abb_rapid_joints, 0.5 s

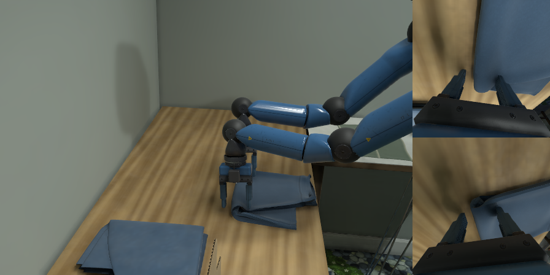R joints -7 37 60 17 -99 -80, 625 -88 811, -8 28 -96, -100 1 8, 66. L joints -15 42 52 -12 -101 102, 629 112 809, -8 23 -97, -100 2 9, 66. Torso joints 628. Base. Camera 546 1280 1546, 14 -90 -40, -99 -16 1
T_ROB_R: MoveAbsJ [-6.8,36.7,60.4,16.6,-99.3,-79.5], vmax, fine, tool0;
T_ROB_R: g_MoveTo 65.8;
T_ROB_L: MoveAbsJ [-15.2,41.6,51.7,-11.6,-101.2,101.8], vmax, fine, tool0;
T_ROB_L: g_MoveTo 66.3;
Set_torso [627.8];
Set_base [0.0,0.0,0.0];

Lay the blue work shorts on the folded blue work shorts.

T_ROB_R: MoveAbsJ [-6.7,37.9,55.7,16.5,-96.8,-80.3], vmax, fine, tool0;
T_ROB_L: MoveAbsJ [-15.2,43.3,45.8,-11.6,-98.2,102.8], vmax, fine, tool0;
